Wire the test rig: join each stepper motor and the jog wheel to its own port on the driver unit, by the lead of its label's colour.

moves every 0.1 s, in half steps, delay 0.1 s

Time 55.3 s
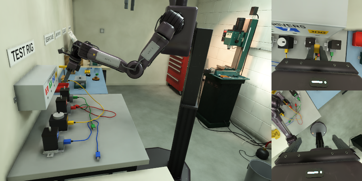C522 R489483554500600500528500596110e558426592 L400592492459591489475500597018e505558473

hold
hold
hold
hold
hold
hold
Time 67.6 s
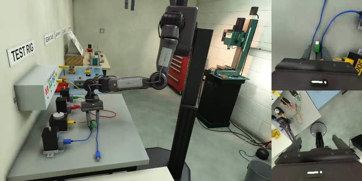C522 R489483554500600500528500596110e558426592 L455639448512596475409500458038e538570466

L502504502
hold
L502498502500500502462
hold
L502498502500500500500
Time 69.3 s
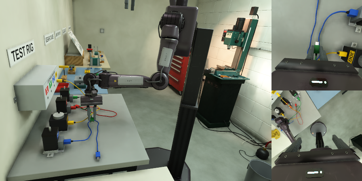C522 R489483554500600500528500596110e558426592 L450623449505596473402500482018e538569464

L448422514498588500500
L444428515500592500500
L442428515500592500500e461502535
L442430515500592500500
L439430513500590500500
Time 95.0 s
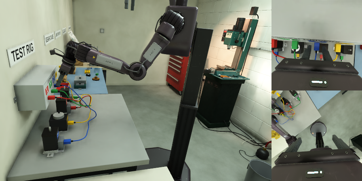C522 R489483554500600500528500596110e558426592 L405585472456589489476500597038e511562471

L579446521493498522500
L589448523492500528500
L593452522492500530500
L589456523492500530500
L581460525494500526500
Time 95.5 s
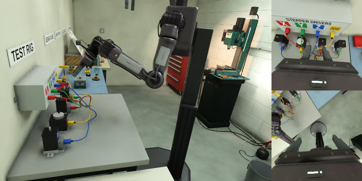C522 R490483554500600500528500596110e558426592 L429572478434573483475500597038e537567457

L564472523495502515500
L542482515497502507500
L521490510
hold
hold
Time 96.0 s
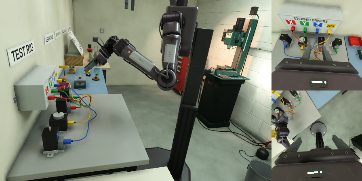C522 R489483554500600500528500596110e557426592 L436569481430569482476500597038e544562445

hold
hold
hold
L504498499
hold
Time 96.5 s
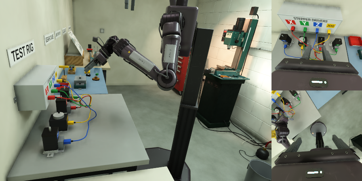C522 R489483554500600500528500596110e557426592 L436569480430569482476500597038e545562446

hold
hold
hold
hold
hold
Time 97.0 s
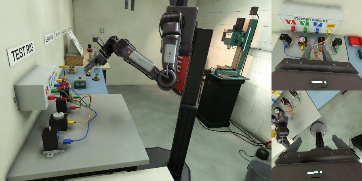C522 R489483554500600500528500596110e557426592 L436569480430569482476500597038e545562446

hold
hold
hold
hold
hold
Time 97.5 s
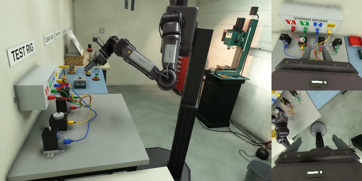C522 R489483554500600500528500596110e557426592 L436569480430569482476500597038e545562446

done
